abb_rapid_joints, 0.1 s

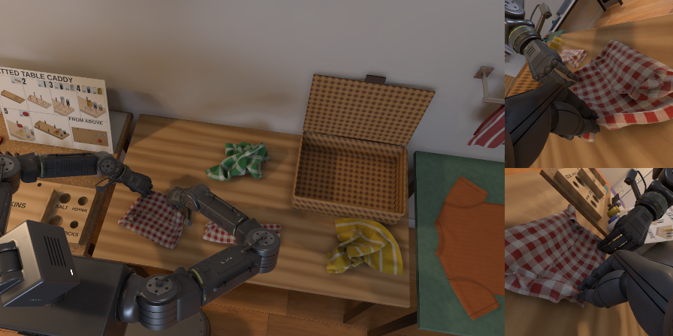R joints 56 48 -88 103 74 -36 -28, 452 -101 42, 10 0 -100, 22 98 2, 0, tips 11 34 105, 19 42 105, 2 39 106, -10 38 102, -23 40 92. L joints 76 28 -112 83 120 -35 -73, 479 28 42, 9 -4 -100, 23 97 -2, 0, tips 12 -34 106, 19 -42 105, 5 -41 107, -11 -38 102, -23 -40 92. Torso joints 766. Base. Camera -51 -435 1420, 45 6 -89, 15 -99 1
T_ROB_R: MoveAbsJ [55.5,47.8,-87.7,102.5,74.0,-35.8,-28.2], vmax, fine, tool0;
T_ROB_R: g_MoveTo 0.0;
T_ROB_R: Set_thumb [11.2,34.2,105.0];
T_ROB_R: Set_index [18.7,41.8,105.4];
T_ROB_R: Set_middle [1.9,39.3,105.5];
T_ROB_R: Set_ring [-10.0,37.8,102.5];
T_ROB_R: Set_little [-22.9,40.0,91.7];
T_ROB_L: MoveAbsJ [76.2,27.8,-112.2,82.5,120.2,-34.5,-73.4], vmax, fine, tool0;
T_ROB_L: g_MoveTo 0.0;
T_ROB_L: Set_thumb [12.4,-34.0,105.8];
T_ROB_L: Set_index [18.9,-41.6,105.4];
T_ROB_L: Set_middle [5.1,-41.4,106.5];
T_ROB_L: Set_ring [-10.7,-38.2,102.0];
T_ROB_L: Set_little [-23.0,-40.1,92.0];
Set_torso [765.5];
Set_base [0.0,0.0,0.0];

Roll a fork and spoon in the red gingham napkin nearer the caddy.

T_ROB_R: MoveAbsJ [55.5,48.2,-87.6,103.5,72.8,-35.8,-27.2], vmax, fine, tool0;
T_ROB_R: Set_thumb [17.1,65.5,88.2];
T_ROB_R: Set_index [15.5,23.0,96.0];
T_ROB_R: Set_middle [4.9,29.8,100.2];
T_ROB_R: Set_ring [-10.5,38.7,102.5];
T_ROB_R: Set_little [-23.5,40.4,92.1];
T_ROB_L: MoveAbsJ [76.7,28.2,-112.5,83.5,119.7,-34.1,-72.8], vmax, fine, tool0;
T_ROB_L: Set_thumb [16.6,-68.6,88.0];
T_ROB_L: Set_index [14.8,-22.6,95.6];
T_ROB_L: Set_middle [4.2,-30.7,100.5];
T_ROB_L: Set_ring [-10.6,-38.2,101.6];
T_ROB_L: Set_little [-23.6,-40.2,91.8];
Set_base [-0.1,-0.1,0.0];
